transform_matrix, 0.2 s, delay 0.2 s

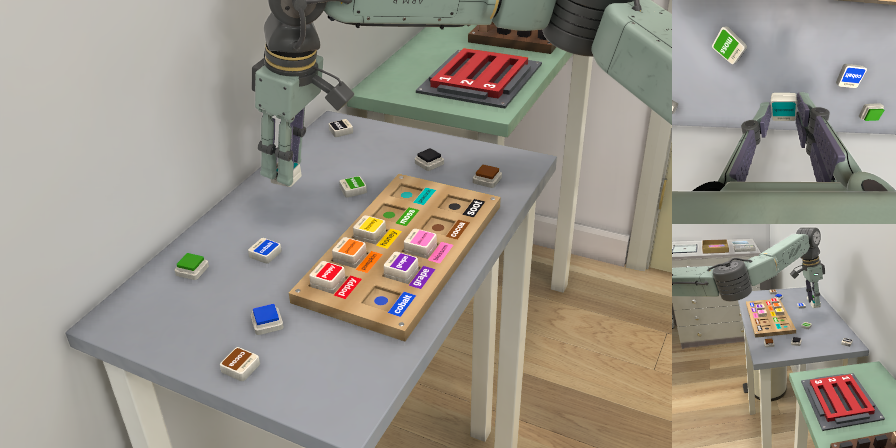R 791 -234 79, 17 -6 -98, 32 95 0, 32. Camera 540 672 624, 17 -80 -57, -99 -15 -8
matrix: -0.931 0.322 0.171 0.791 0.316 0.947 -0.061 -0.234 -0.182 -0.003 -0.983 0.079; gripper: 0.032

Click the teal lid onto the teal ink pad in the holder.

matrix: -0.925 0.344 0.161 0.696 0.339 0.939 -0.062 -0.246 -0.172 -0.002 -0.985 0.078; gripper: 0.023
